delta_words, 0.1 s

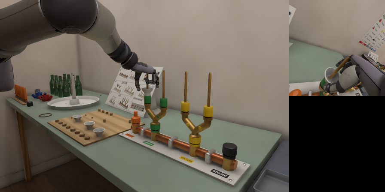R 12 114 729, 11 94 32, 98 -15 11, 39, tips 13 4 104, 13 74 105, 5 37 62, -8 34 56. Base. Camera 318, 0 20 98, 100 1 0

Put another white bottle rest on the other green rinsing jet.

R right 2 up 28 near 17 close 1t500500500i500500500m500500500r500500500 B500500500
